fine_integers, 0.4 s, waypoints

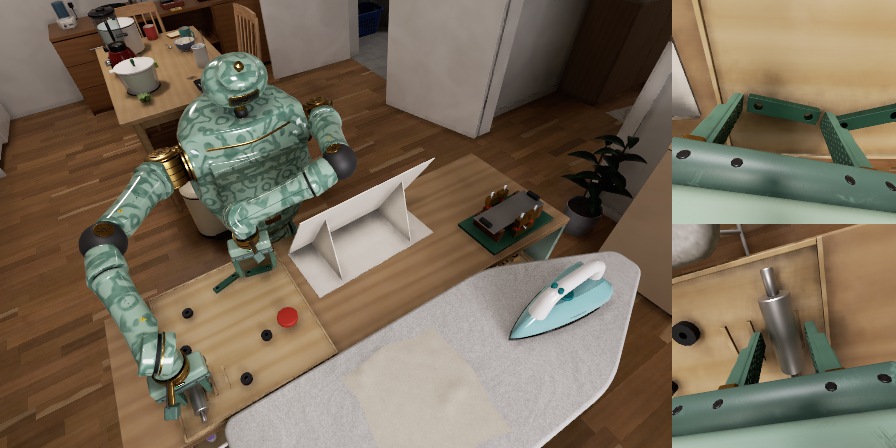R 631 -381 34, -1 2 -100, 1 -100 -2, 46. L 366 -129 27, 0 0 -100, -20 -98 0, 88. Base. Camera 1090 -210 889, -63 30 -72, 49 87 -6
63118,-38128,3385,-31255,-102,136,4581,36596,-12897,2735,31215,-3188,66,8787,0,0,0

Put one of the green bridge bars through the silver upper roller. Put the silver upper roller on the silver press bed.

63069,-38080,2648,-31253,-100,102,4581,36553,-12887,1795,31333,-3200,10,8787,37,53,-2
